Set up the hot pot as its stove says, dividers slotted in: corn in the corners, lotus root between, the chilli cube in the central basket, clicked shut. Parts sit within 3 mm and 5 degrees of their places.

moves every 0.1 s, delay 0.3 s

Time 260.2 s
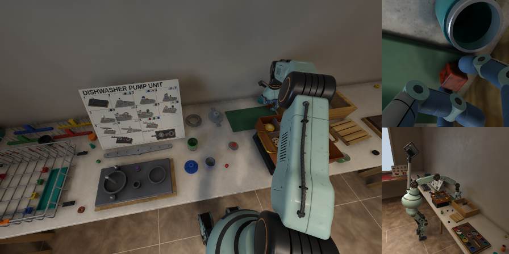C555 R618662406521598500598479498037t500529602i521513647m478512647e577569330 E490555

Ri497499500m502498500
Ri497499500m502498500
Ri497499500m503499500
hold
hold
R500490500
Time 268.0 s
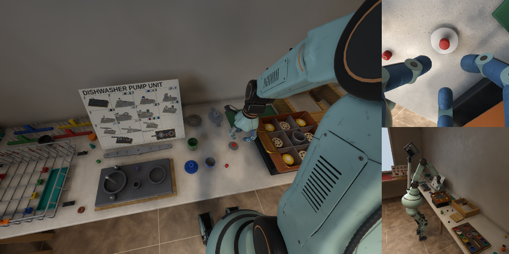C555 R555643342500600500594500534037t500476646i523513646m476514646e550514284 E490555

hold
hold
hold
hold
R500493501
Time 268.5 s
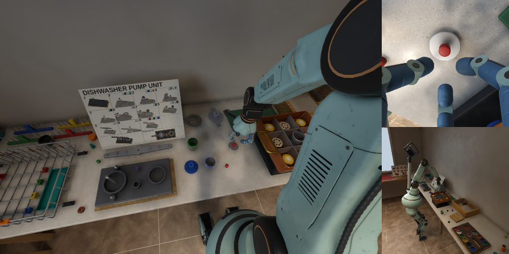C555 R555648342500600500594500533031t500476646i520512646m480512646e550516289 E490555

R500486501
R500484500
R500487499
R500492499
hold
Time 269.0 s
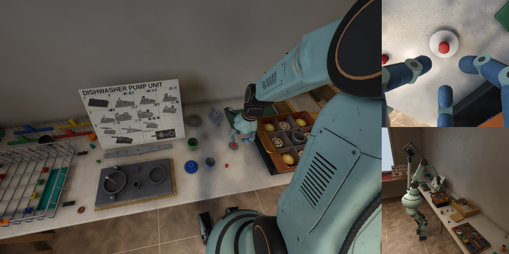C555 R555644342500600500594500534034t500475647i521513646m479512646e550515287 E490555

hold
hold
B497502500
B488509500
B477516499
B473519499
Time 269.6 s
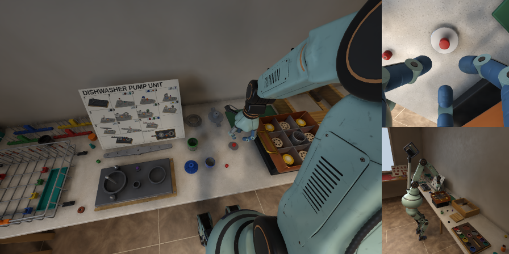C555 R555641342500600500594500534034t500475647i521513646m479512646e550514284 E490555

B477516499
B488508500
hold
hold
hold
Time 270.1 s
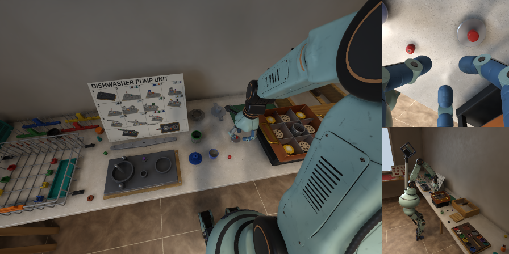C554 R556640342500600501594499533034t500475647i521513646m479512646e551514285 E490555

hold
hold
hold
hold
Rt500510502i511506501m489506501
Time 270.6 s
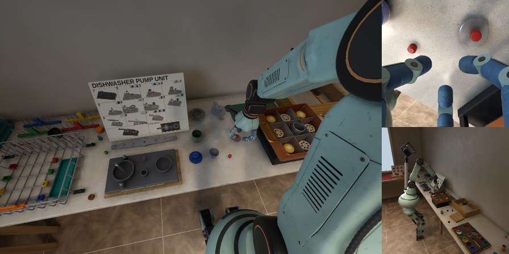C555 R555641342500600500594500534034t500475647i521513646m479512646e550514284 E490555

Rt500520493i516509503m484509503
Rt500527485i516509503m484509503
Rt500526483i517509502m484510502
Rt500522480i517510500m483510500
Rt500518483i517510499m483510499
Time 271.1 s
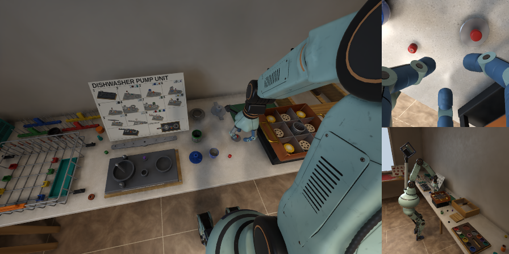C555 R555641342500600500594500534040t500484647i529517648m471517648e550514284 E490555

Rt500515484i515509499m485508499
Rt500513482i511506499m489506499
Rt500509487i508505499m492505499
Rt500504492i507504499m493504499
Rt500501495i506504499m494504499
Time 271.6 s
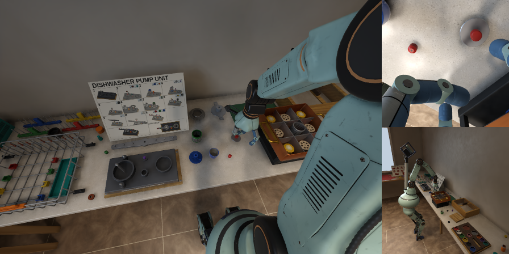C555 R555641342500600500594500534079t500519619i554531649m447531649e550514284 E490555

Ri506503499m494503499
R501498500t500499500i502501500m498501500
R503490498500499500500t500499500i502501500m499501500
R507480495500498500500m499501500
R511469492499497500500t500500499i502501500m498501500
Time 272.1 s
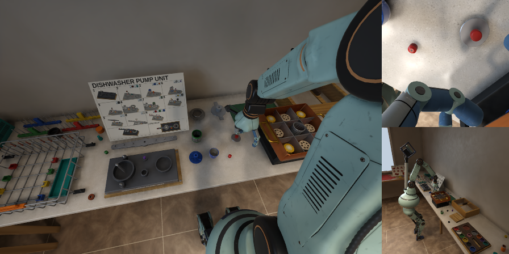C555 R555641342500600500594500534102t500527604i565538648m436537648e550514284 E490555

R515461491498495500500t500500499i502501500
R520459488498492500500t500500498i502501499m498501499
R525461485497489500500i503502499m498501499
R531467481496485500500t500501498
R535474479494480500500t500500498
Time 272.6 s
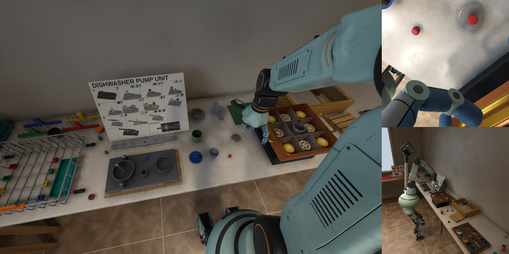C555 R560628339500600499592500538106t500527604i568539648m433539648e551510273 E490555

R538483477493476499500t500499500
R541491475493473498500
R542499474493472498500t500499500
R542505473493472497500
R542508473493472496500
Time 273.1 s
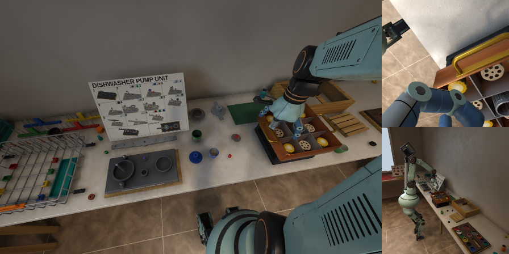C555 R577612328502600492576504565109t500527601i571541647m431540647e550507262 E490555

R541509474494474496500t500500498
R539510475496479496500
R536509477497483496500t500500498
R528507482498488497500t500500498
R519505488499493498500t500500498
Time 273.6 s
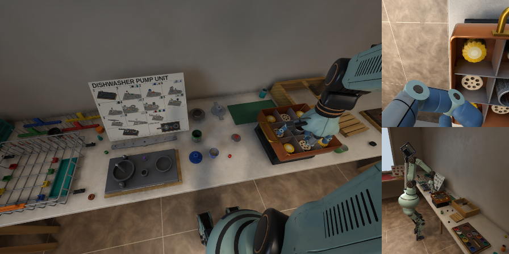C555 R600613313513598484534511593109t500526600i571541647m431540647e551507261 E490555

R510503494t500501499
hold
R500501500499500499500
Rt500499500
hold
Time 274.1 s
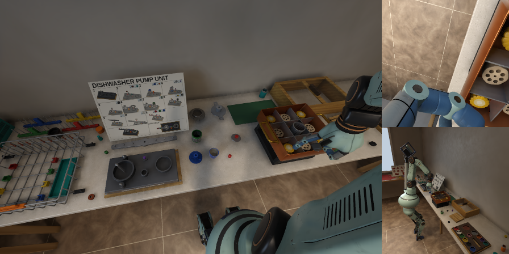C555 R613616304520597484516512598109t500526597i571541647m431540647e552507262 E490555

R500501500
R500509501
R501517501t500500499
R501522501
R500523500t500500498
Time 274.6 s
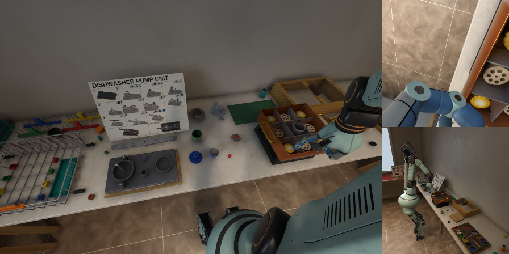C555 R613617304520597484516513598109t500526597i571541647m431540647e552507262 E490555

R500521500t500500499
R500518500
R500515500t500500501
R500512500
R500509501t500501501
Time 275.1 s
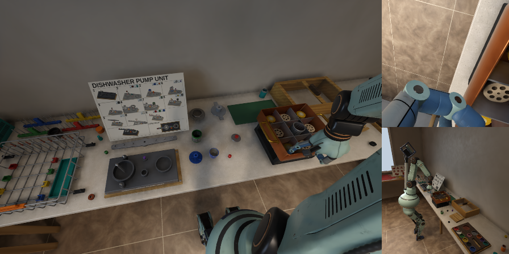C555 R614628304520596483516513598109t500526595i571541647m431540647e557509268 E490555

R500508501
R501504502t500499499
R501501502t500499500
R501500501
Rt500499499
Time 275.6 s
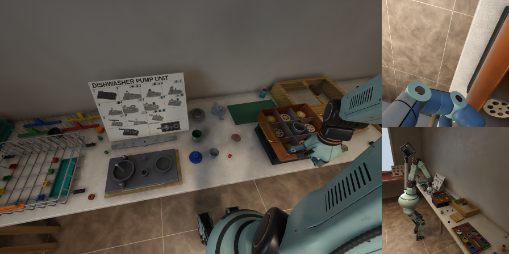C555 R614634305520597483517513598109t500526597i571541647m431540647e560510272 E490555

hold
hold
R499496499t500500499
R499492499t500501500
R499484499
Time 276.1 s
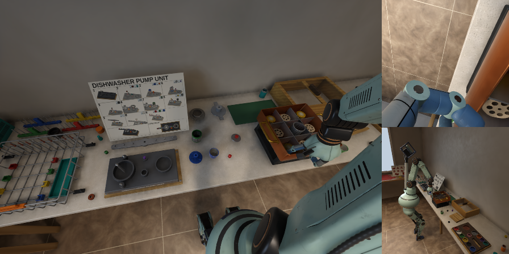C555 R614634305520597484516513598108t500525595i571541647m431540647e561510273 E490555

R500476500t500501501
R500473500t500501501
R500473500t500501502
R501476500t500500501
R500482500t500499500
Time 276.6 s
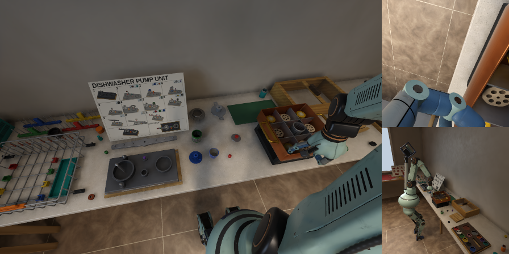C555 R614628305520597484516513598109t500526595i571541647m431540647e557509268 E490555

R500490500t500499500
Rt500499500
R500500500500500500500t500499499
Rt500500499
R499500501t500501501m498501500
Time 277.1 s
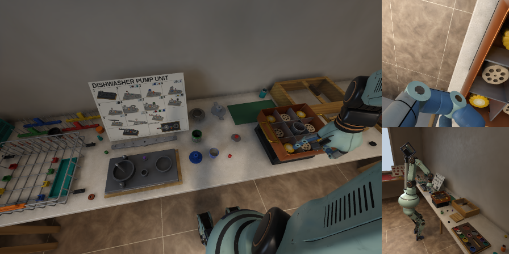C555 R614617305520597484516513598109t500526596i571541647m431540647e552507262 E490555

R491500508500499501500
R482500516501497501500t500501502
R472500526502494502500t500501501
R465499532503492504500t500501501
R462499535503489505500t500501502
R461500536504488506500t500501502
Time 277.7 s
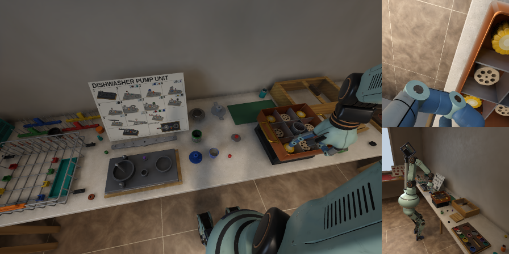C555 R610616308520597485514513598111t500526597i571541647m429541647e552507262 E490555

R460500536504487507500
R460499537503486508500t500500498
R460501537503486508500t500499497
R460504536503487508500
R463513534503489507500
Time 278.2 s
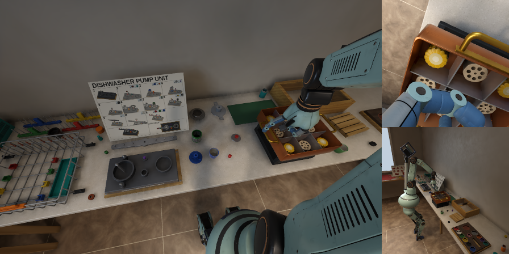C555 R589616328514599494493507600112t500528600i571541647m429541647e551507265 E490555

R465524532502491506500
R470534528501493504500
R476541523501495503500t500500501
R485546515
R492547507
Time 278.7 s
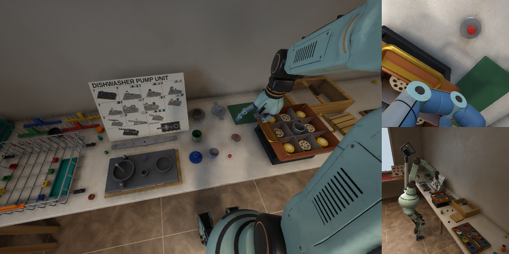C555 R568622347503600499471502596111t500527597i571541647m429541647e552511277 E490555

R497538502t500501501
R500526500t500501502
R500512500t500501502
R500504500
Rt500499498
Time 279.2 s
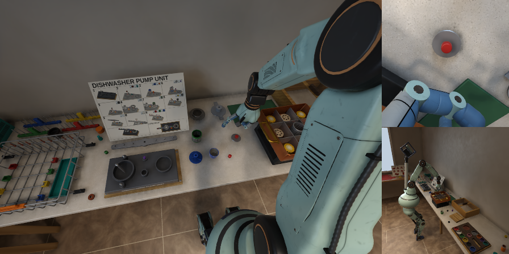C555 R560645354500600499467501594111t500527598i571541647m429541647e552519294 E490555

Rt500499497
R500501500t500490517i495497500m505497500
R500505500t500454547i490494500m510494500
R500510500t500449546i490494500m510494500
R499513500501499500500t500459528i491494500m509495500
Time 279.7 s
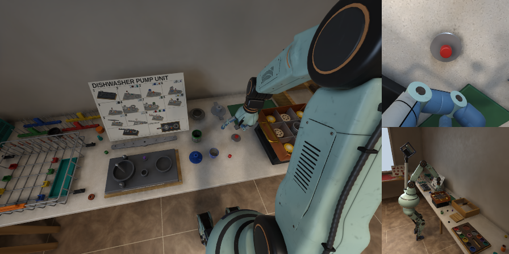C555 R561648354500600500467500594111t500527598i571541647m429541647e553521297 E490555

R499514501t500470509i491494500m509495500
R499515500t500455501i490494500m509495500
R500515501t500463499i490495500m509495500
R500515500t500487498i490495500m509495500
R500514500t500509499i490495500m509494500
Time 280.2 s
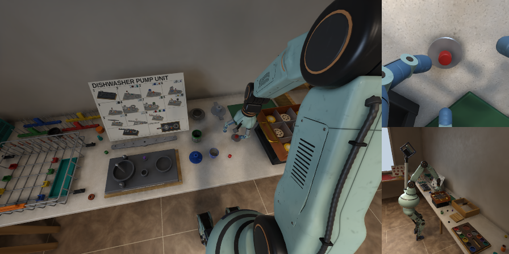C555 R560654354500600501466499594090t500470649i556532647m444532647e553523300 E490555

R500513500t500513500i490494500m510494500
R500511500t500510500i490494500m510494500
Rt500511500i490494500m510494500
R500502500t500511500i489494500m511494500
Rt500513499i489494499m511494499
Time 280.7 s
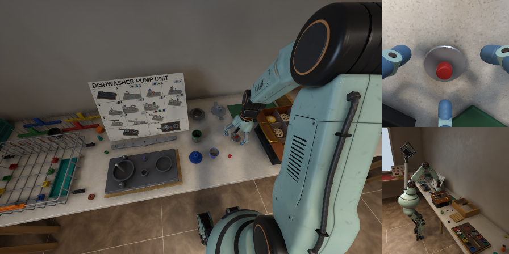C555 R560662354500600501466499594080t500453647i541524647m458524647e553527305 E490555

Rt500514499i489493499m511494499
Rt500503499i498499499m502499499
Rt500508498i490494497m510494497
Rt500503500i496498500m504498500
Ri497498501m503498501
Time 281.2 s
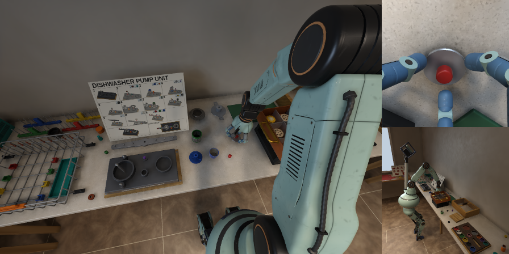C555 R560663354500600501466499594044t500471647i526515646m473516646e553528306 E490555

Rt500499500i502501501
Rt500508497i491495496m509495496
Rt500507500i494497500m506497500
Rt500509501i492495501m509495501
Rt500507502i494497502m506496502
Rt500506497i492495496m508495496
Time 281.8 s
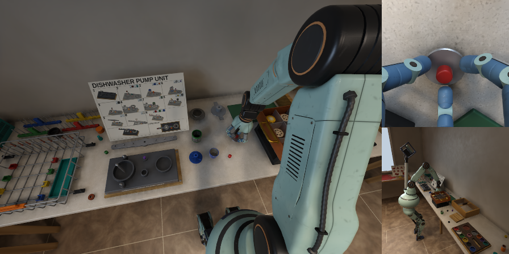C555 R560663354500600501466499594033t500476645i521512646m478512646e553528306 E490555

Rt500517491i479488486m521488486
Rt500523486i471483478m529484478
Rt500524486i472484479
Rm528484479
hold
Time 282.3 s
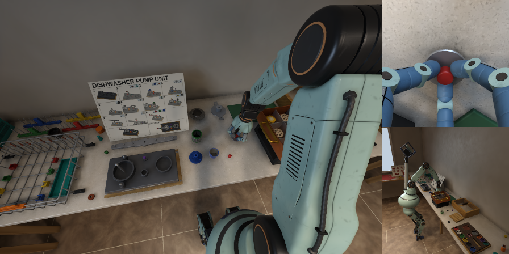C555 R560663354500600501466499594013t500486645i512507645m487507645e553528306 E490555

hold
R500490500
R500479500
R500468500
R500459500
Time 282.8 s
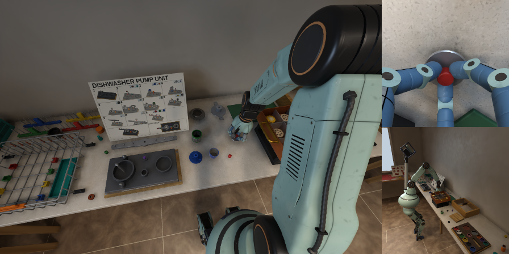C555 R560662354500600501466500594011t500487645i511507645m488507645e553528306 E490555

R501454500
R503452500
R508451499499501501500
R515452498499502501500
R524458497500504500500
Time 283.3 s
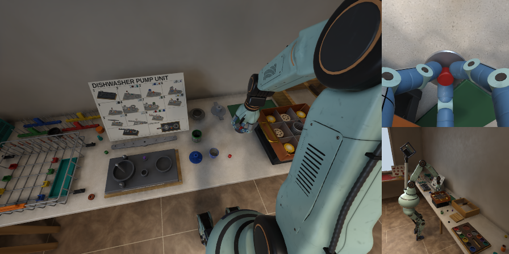C555 R561641354500600501466499594011t500487645i511507645m488507645e552519294 E490555

R532464497500506500500
R541476496499508500500
R547489494499511499500
R549499494500513499500
R549504494500513500500
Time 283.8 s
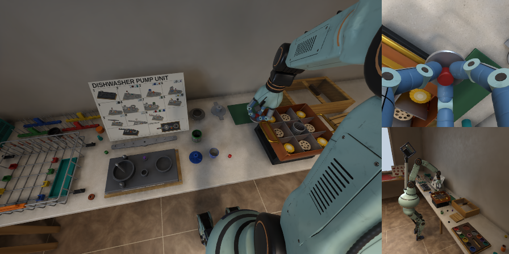C555 R573618353499600501473499596011t500487645i511507645m488507645e554512280 E490555

R550506494500513500500
R550507494500513499500
R547506494500511499500
R543505494500508499500
R534504495500505499500
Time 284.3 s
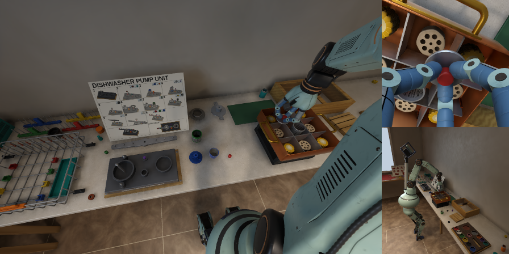C555 R600619349499600501497499600011t500487645i511507645m488507645e561514282 E490555

R522503497500503499500
R511502499
hold
hold
hold
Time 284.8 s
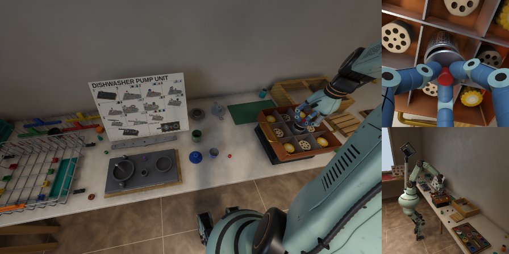C555 R618621346500600501508499600011t500487645i511507645m488507645e570517286 E490555

hold
R500504499
R499509498
R499510498
R500508499
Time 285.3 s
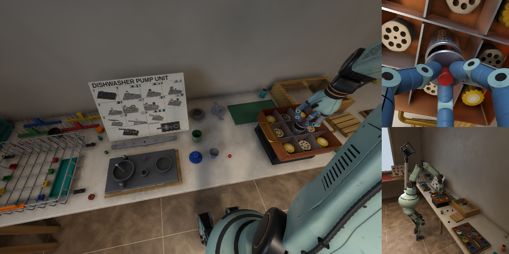C555 R619621346500600501508499600011t500487645i511507645m488507645e571517286 E490555

R500506500
R500506500
R500506500
R500506500
R500509500
